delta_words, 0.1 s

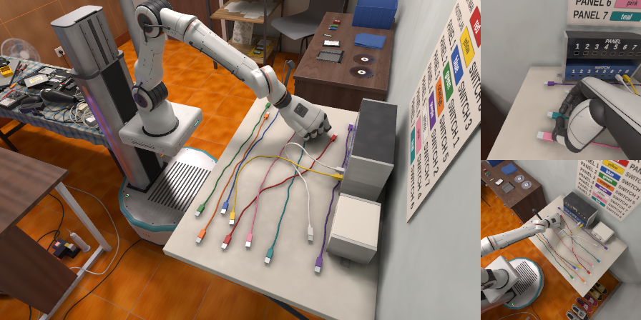R 235 697 810, 29 86 42, 75 7 -66, 0, tips 25 51 154, 26 81 156, 9 61 100, -14 57 90, -30 56 81. Base. Camera 698, -4 73 68, 100 5 0

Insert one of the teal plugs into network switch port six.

R up 6t501513494i502489494m500500496r500501496l500501497
